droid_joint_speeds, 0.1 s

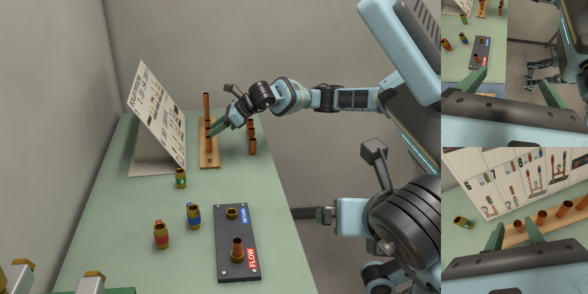R joints 83 56 -40 105 -142 69 43, 665 -388 104, 78 -8 -62, -12 -99 -2, 44. L joints 104 64 -28 104 133 -102 141, 418 288 309, -8 -74 -66, -99 10 0, 110. Torso joints 303. Base. Camera 620 707 698, 2 -86 -52, -100 0 -3

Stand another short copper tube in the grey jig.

[-0.01, 0.00, 0.00, -0.01, -0.01, -0.02, 0.00, 0.60, 0.00, 0.00, 0.00, 0.00, 0.00, 0.00, 0.00, 0.00, 0.000, 0.000, 0.000, 0.00]
